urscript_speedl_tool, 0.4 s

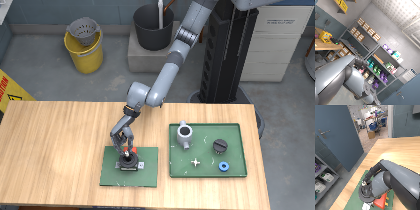R -143 1106 583, 26 66 -70, -96 21 -16, 0, tips 16 35 123, 24 58 124, 6 45 64, -14 43 56. L 601 726 692, -82 12 -56, -57 2 82, 96, tips 17 13 122, 29 -106 123, 6 -107 125, -18 -107 121. Base. Camera 1222, -2 81 58, 100 2 0

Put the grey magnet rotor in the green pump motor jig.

speedl(in_tool([-0.018, 0.005, 0.014, 0.00, 0.00, 0.00]), a=5) # right
rq_move(255) # right
set_thumb([0.004, 0.000, -0.002]) # right
set_index([0.000, -0.003, -0.002]) # right
set_middle([0.000, 0.000, 0.000]) # right
set_ring([0.000, 0.000, 0.000]) # right
speedl(in_tool([0.000, 0.000, 0.000, 0.00, 0.00, 0.00]), a=5) # left
rq_move(0) # left
set_thumb([0.000, 0.000, 0.000]) # left
set_index([0.000, 0.000, 0.000]) # left
set_middle([0.000, 0.000, 0.000]) # left
set_ring([0.000, 0.000, 0.000]) # left
set_base([0.000, 0.000, 0.000])
